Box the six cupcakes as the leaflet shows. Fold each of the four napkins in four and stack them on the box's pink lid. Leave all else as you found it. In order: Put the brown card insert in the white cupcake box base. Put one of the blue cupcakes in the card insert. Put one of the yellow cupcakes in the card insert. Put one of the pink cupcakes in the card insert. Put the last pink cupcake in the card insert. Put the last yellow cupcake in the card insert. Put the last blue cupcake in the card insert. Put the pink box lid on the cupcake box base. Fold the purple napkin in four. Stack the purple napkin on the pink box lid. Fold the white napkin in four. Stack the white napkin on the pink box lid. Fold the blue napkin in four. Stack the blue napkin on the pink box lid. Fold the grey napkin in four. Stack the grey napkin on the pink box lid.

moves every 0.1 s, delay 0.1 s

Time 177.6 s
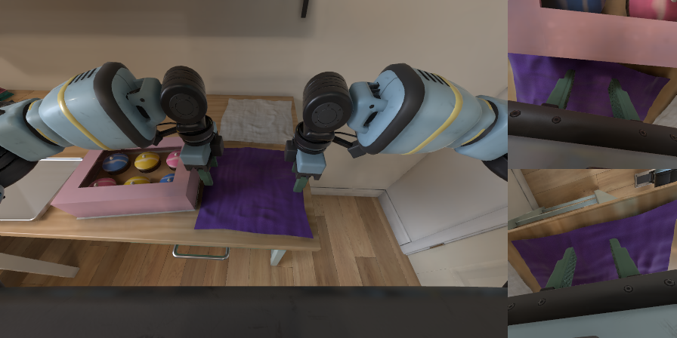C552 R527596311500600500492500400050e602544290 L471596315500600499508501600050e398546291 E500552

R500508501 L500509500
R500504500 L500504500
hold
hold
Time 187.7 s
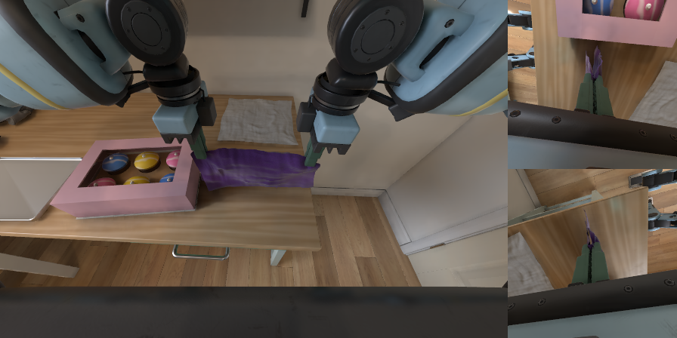C552 R528569304500600500492500400002e602529288 L471569308500600500508500600002e399530290 E500552

R499500487 L499501487499500500500
R500505497498500500500 L500506497498500500500
R500510507497499500500 L501510507496500500500
R501512512496500500500 L501512512496500500500
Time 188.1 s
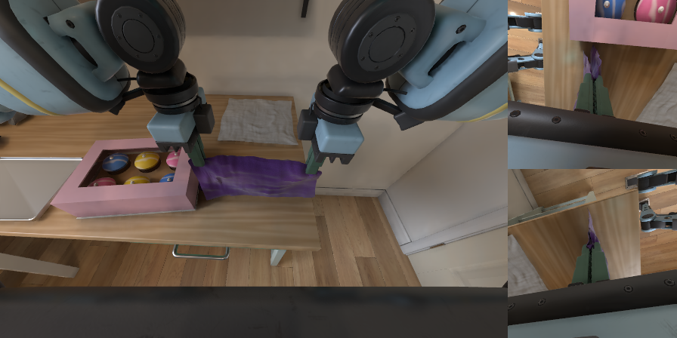C552 R528571302500600498493498400002e602531289 L471571307500600497508503600002e399532291 E500552

R501512513497500500500e497505502 L500512513497500500500
R501511513497500500500e497505502 L500511512497500500500
R500510512496500500500e498506502 L501511512496500500500
R500511512495500500500e496507503 L501511512495500500500
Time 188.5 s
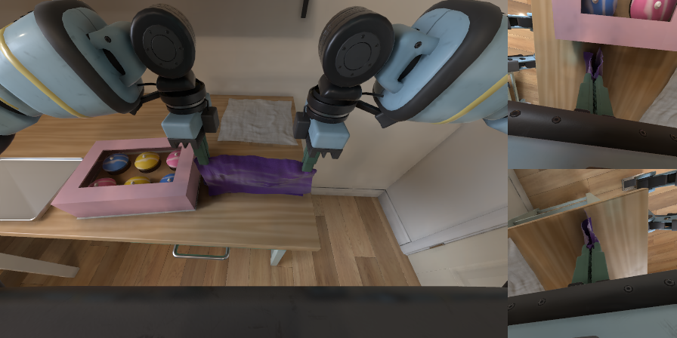C552 R528576308500600492493492401002e601534290 L472576312500600491508509599002e401535292 E500552

R501511513495500500500e496508503 L501511512495500500500
R501510512495500500500e495506503 L501511512495500501500
R500510512495500501500 L501511512495500501500
R501510512495500501500 L501511512495500500500
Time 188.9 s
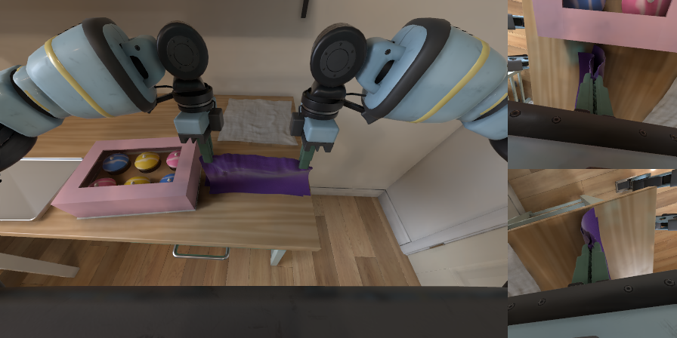C552 R528581313499599484493484402002e599537291 L472581318499599483508517598002e404538294 E500552

R501511512495500500500 L501510512495500500500
R500511512496500500500 L501510511495500500500
R500510512496500500500 L500511511495500500500
R501510513495500500500 L501511512495500500500
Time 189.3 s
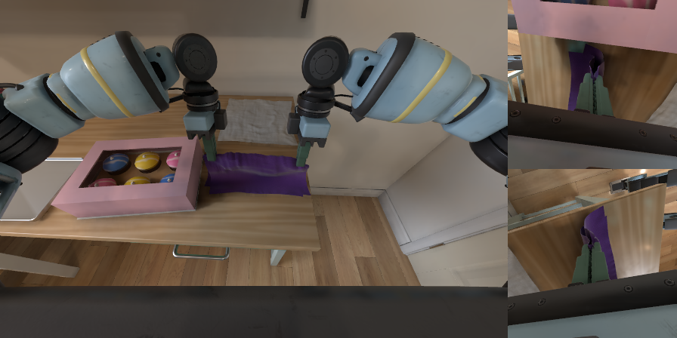C552 R529585318499597477493477403002e596540293 L472586323499597475508525597002e409541295 E500552

R501511513495500500500 L501510512496500501500e512498504
R501511512495500501500 L501511512495500501500e513493504
R501510511494500501500 L501510512495500500500e515497505
R501510512494500500500 L501510511494500500500
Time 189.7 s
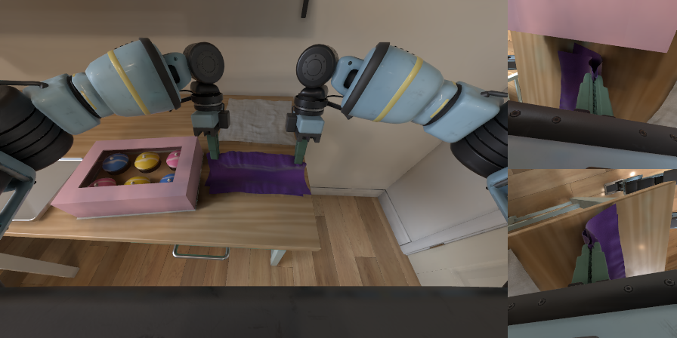C552 R529590324498595468493468406002e591543294 L473590328498595468507532594002e415540297 E500552

R500510513494500500500 L500511511494500500500
R500510512494500500500 L501511511493500500500
R501510511494500500500 L501510511493500500500
R501510511493500501500 L501511511494500501500
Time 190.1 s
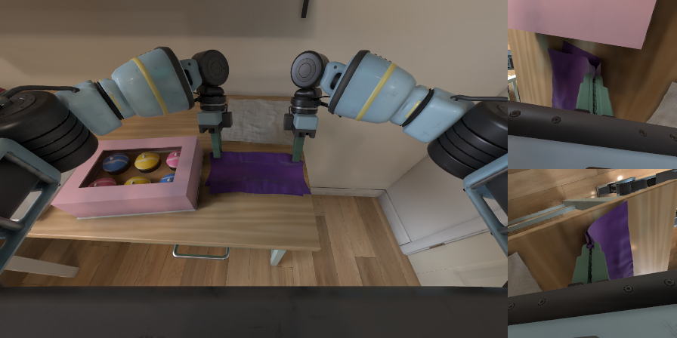C552 R530594329498591459493459409002e585546296 L473594333498591458507542590002e423544299 E500552

R500510511493500501500e481500505 L501511512494500501500
R500510512494500500500e479496505 L501510512494500500500
R501509514496500500500e478498505 L501510512495500500500
R501508513 L501508512
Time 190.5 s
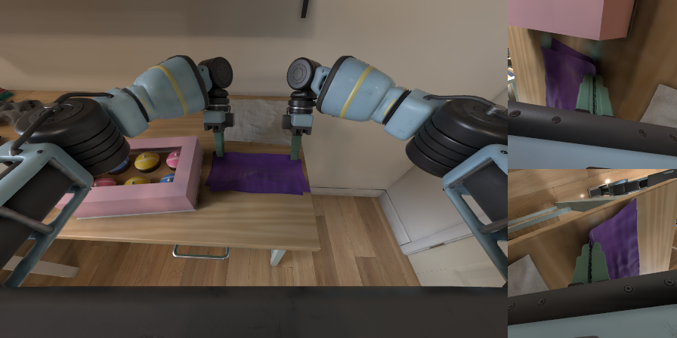C552 R530599334497587451493451413002e576546298 L473599339498587450507550586002e436547300 E500552

R501506512 L501506511
R501504508 L500504507
R500502504 L500503504
R500501502
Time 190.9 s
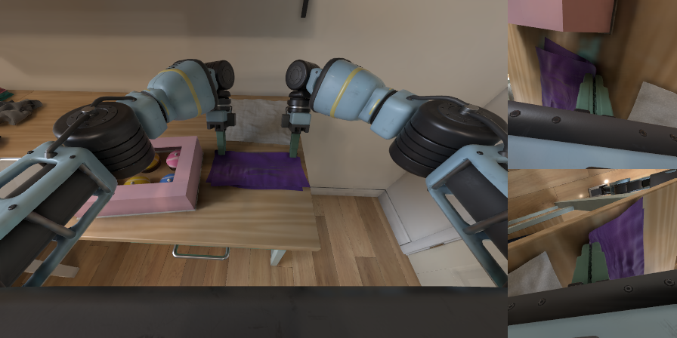C552 R530600338497587451493451413002e571547299 L474601342497587450507550586002e444548299 E500552

hold
hold
hold
R500498501499500500528 L500499501499500500528
R500497502 L500497502
